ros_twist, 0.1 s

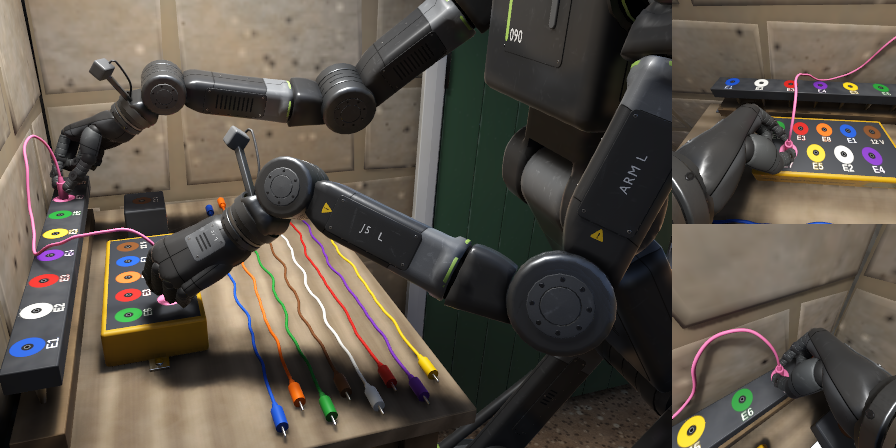R 722 -236 127, 42 42 -80, 74 -68 4, 5, tips 17 33 124, 16 60 126, 7 45 63, -10 43 56, -22 42 51. L 545 33 76, 29 -53 -80, -89 -46 -2, 4, tips 18 -34 124, 16 -62 126, 7 -45 63, -10 -43 56, -22 -42 51. Base. Camera 465 724 460, -18 -90 -41, -98 19 2

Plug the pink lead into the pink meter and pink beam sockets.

right_twist: {linear: {x: -0.078, y: -0.076, z: 0.209}, angular: {x: 0.00, y: 0.00, z: 0.00}}
right_gripper: {position: 0.013}
right_thumb: {thumb_x: 0.000, thumb_y: 0.000, thumb_z: 0.000}
right_index: {index_x: -0.001, index_y: 0.008, index_z: -0.010}
right_middle: {middle_x: 0.000, middle_y: 0.010, middle_z: 0.020}
right_ring: {ring_x: 0.000, ring_y: 0.010, ring_z: 0.020}
right_little: {little_x: 0.000, little_y: 0.000, little_z: 0.000}
left_twist: {linear: {x: -0.031, y: 0.057, z: 0.184}, angular: {x: 0.00, y: 0.00, z: 0.00}}
left_gripper: {position: 0.013}
left_thumb: {thumb_x: -0.007, thumb_y: 0.013, thumb_z: -0.004}
left_index: {index_x: 0.000, index_y: -0.016, index_z: -0.005}
left_middle: {middle_x: 0.000, middle_y: -0.010, middle_z: 0.020}
left_ring: {ring_x: 0.000, ring_y: 0.010, ring_z: 0.030}
left_little: {little_x: 0.000, little_y: 0.000, little_z: 0.000}
cmd_vel: {linear: {x: 0.000, y: 0.000}, angular: {z: 0.00}}
